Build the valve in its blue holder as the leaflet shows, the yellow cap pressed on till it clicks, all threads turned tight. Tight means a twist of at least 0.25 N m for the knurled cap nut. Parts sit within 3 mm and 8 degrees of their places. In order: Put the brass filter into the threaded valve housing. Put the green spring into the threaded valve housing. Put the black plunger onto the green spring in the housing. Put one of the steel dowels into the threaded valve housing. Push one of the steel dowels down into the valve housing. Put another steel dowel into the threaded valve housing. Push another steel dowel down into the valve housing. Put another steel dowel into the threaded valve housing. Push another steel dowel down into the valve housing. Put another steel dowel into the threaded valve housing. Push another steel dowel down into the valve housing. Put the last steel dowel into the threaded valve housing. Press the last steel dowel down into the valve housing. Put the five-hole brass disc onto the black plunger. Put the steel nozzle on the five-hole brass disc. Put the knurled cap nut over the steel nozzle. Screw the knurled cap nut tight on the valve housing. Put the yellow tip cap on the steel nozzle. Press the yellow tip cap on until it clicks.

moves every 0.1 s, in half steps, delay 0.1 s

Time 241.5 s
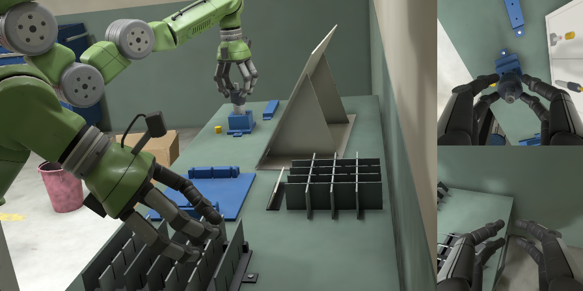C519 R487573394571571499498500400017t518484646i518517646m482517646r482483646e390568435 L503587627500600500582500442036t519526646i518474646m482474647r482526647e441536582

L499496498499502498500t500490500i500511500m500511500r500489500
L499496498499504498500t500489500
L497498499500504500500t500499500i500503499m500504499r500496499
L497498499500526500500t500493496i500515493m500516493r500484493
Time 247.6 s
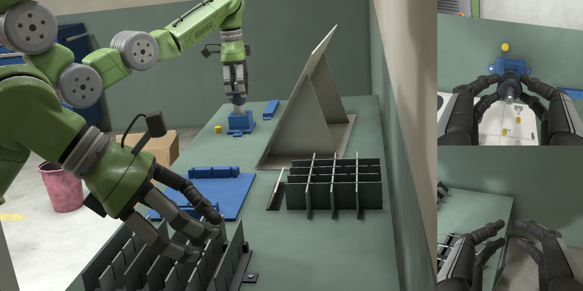C519 R487574394571571499498500400017t518484646i518517646m482517646r482483646e390568435 L503587627500600500506500600033t519524646i518475646m482475646r482525646e442542583

L497496499500398500500i500499501
L497496499500398500500
L497496499500396500500
L497498499500396500500
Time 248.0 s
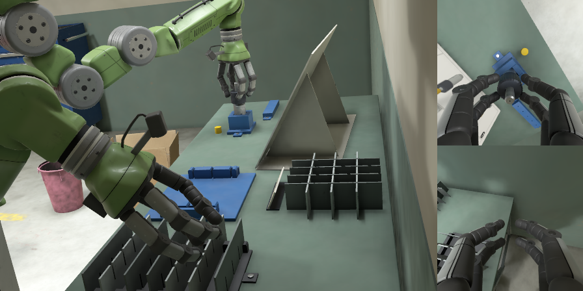C519 R488573394571571499499499400017t518484646i518517646m482517646r482483646e390568435 L503587627500600500433500575035t519525646i518474647m482475646r482525646e442539583

L497498499502396499500
L497498499502396499500
L497498499499398498500
L497498499499396498500
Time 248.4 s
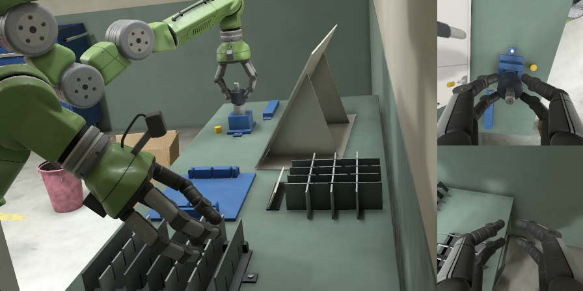C519 R487573394571571499498500400017t518484646i518517646m482517646r482483646e390568435 L503587627500600501400500505035t519525646i518474647m482475646r482525646e441536582

L497498499500396500500
L497498497500396500500
L499498496500396500500
L499496498500396500500
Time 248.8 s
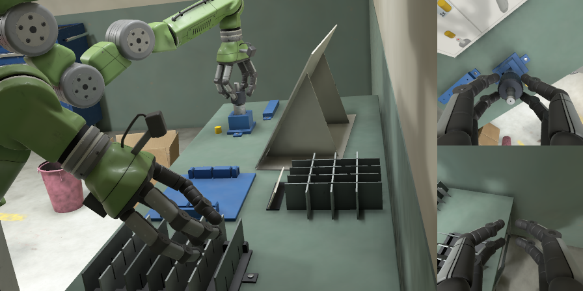C519 R487573394571571499498500400017t518484646i518517646m482517646r482483646e390568435 L503587627500600500426500432035t519525646i518474647m482475646r482526646e441536582

L497496499500396500500
L496498500502396499500
L497498499502396499500
L497498499499396498500
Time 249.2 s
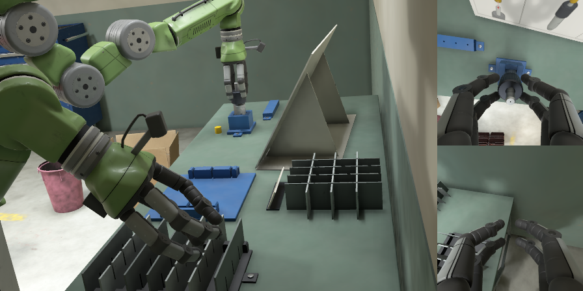C519 R487573394571571499498500400017t518484646i518517646m482517646r482483646e390568435 L503587627500600500496500400035t519525646i518474647m482475646r482526646e441536582

L497498499499396498500
L497498499500396500500
L497498499500404500500
L497498499500440500500
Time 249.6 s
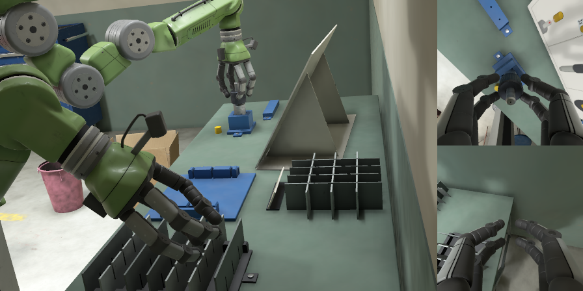C519 R487573394571571499499500400017t518484646i518517646m482517646r482483646e390568435 L503587627500600500569500427035t519525646i518474647m482475646r482526646e441536582

L497498499500478500500
hold
hold
Lt499498500i500503499m500502500r500498500e502508499
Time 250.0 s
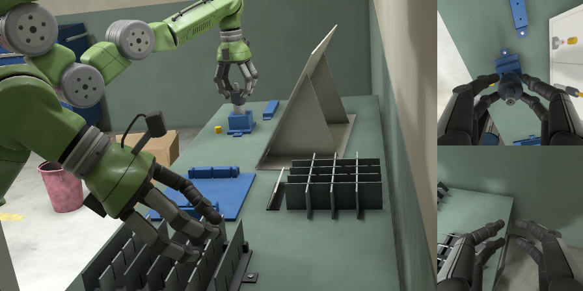C519 R487573394571571499498500400017t518484646i518517646m482517646r482483646e390568435 L503588627500600500586500449035t519525646i518474647m482475646r482526646e441536583

L497496499500504500500t499492500i500509499m500507500r500492500
Lt500496500i500503499m500502500r500498500
L499496498502510499500t500494498i500510497m500509497r500491497
L497498497502546499500t500487494i500520492m500520492r500480492
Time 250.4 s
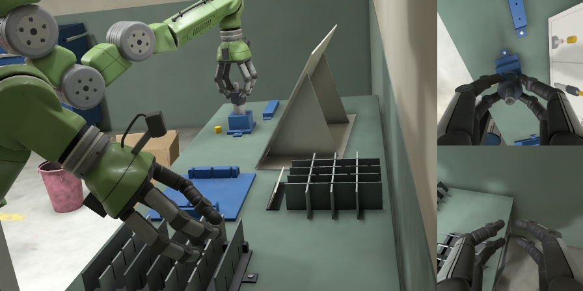C519 R487573394571571499499499400017t518484646i518517646m482517646r482483646e390569435 L503587627500600500585500447026t518521647i518479646m482478646r482522647e441537583

L497498497500584500500t500480491i500530486m500530486r500469486
L497496499500600500500r500470486
L497496499500604500500
L497496499500604500500i500526488m500527488
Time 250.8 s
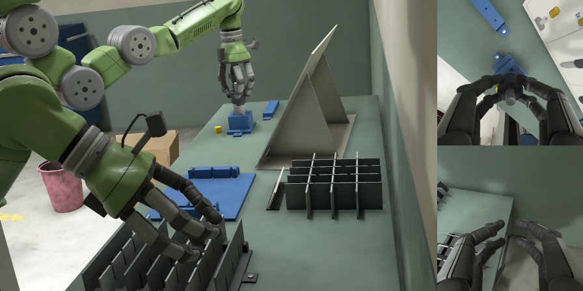C519 R488573394571571499499500400017t518484646i518517646m482517646r482483646e390569435 L503588627500600500547500411020t519518645i518482645m482482645r482520645e442540583

L497496499500602500500
L497496499500604500500
L497496499500604500500
L497496499500602500500
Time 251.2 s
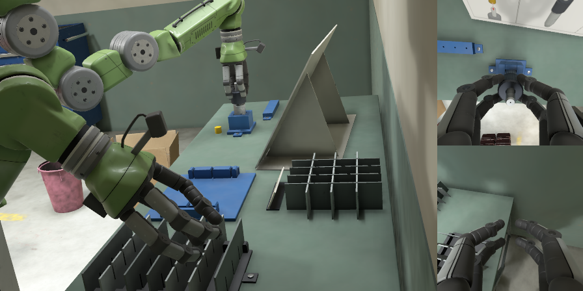C519 R487573394571571499498500400017t518484646i518517646m482517646r482483646e390569435 L503588627500600500470500405019t519518645i518483645m482482645r482520645e442543583

L497496499500604500500e502504499
L497496499500604500500
L497496499500602500500e503500501
L497496499500604500500e502498499
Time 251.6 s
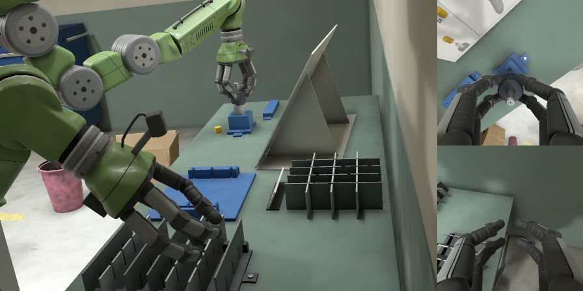C519 R488573394571571499498500400017t518484646i518517646m482517646r482483646e390568435 L504588627500600500411500454019t519518645i518483645m482482645r482520645e443546584

L497496499500604500500e502498499
L497496499500604500500e502498499
L497496499500604500500
L497496499500604500500
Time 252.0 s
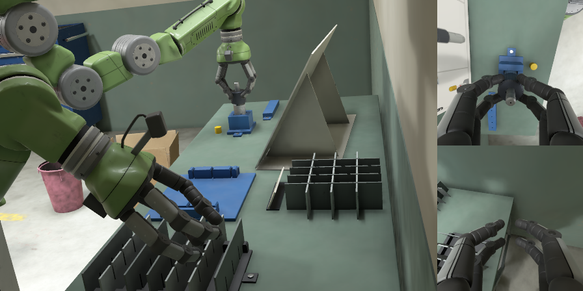C519 R487574394571571499498500400017t518484646i518517646m482517646r482483646e390568435 L503588627500600500405500531019t520518645i518483645m482482645r482520645e443545584

L496496500500602500500
L497496499500604500500
L497496499502604499500
L497496499502604499500
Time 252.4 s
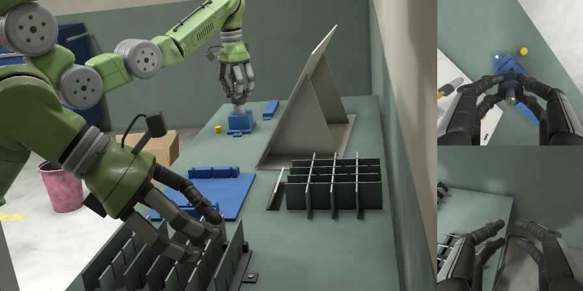C519 R488574394571571499498500400017t518484646i518517646m482517646r482483646e390568435 L503588627500600500454500589019t520518645i518482645m482482645r482519645e444549584

L497496499500604500500
L498496501500602500500
L498496501500602500500t498482492i501526488m501526488r501471486
L497496499500604500500i501527488m501526488r501471487
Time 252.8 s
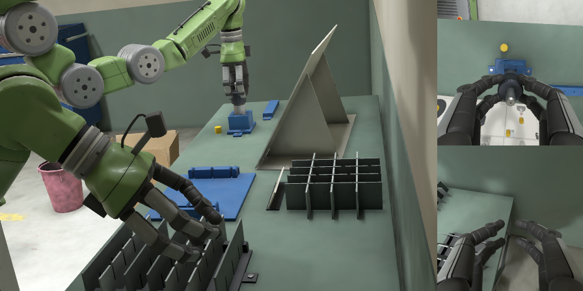C519 R487573394571571499499500400017t518484646i518517646m482517646r482483646e390568435 L503588627500600500531500595019t519518645i518482645m482482645r482519645e445552585

L497496499500604500500i501526488m501526488r501471487
L497496499500602500500i501526487m501526487r501471486
L497496499501602497500i501527487m501527487r501471486
L497496499501604497500i502527487m502527487r502472486
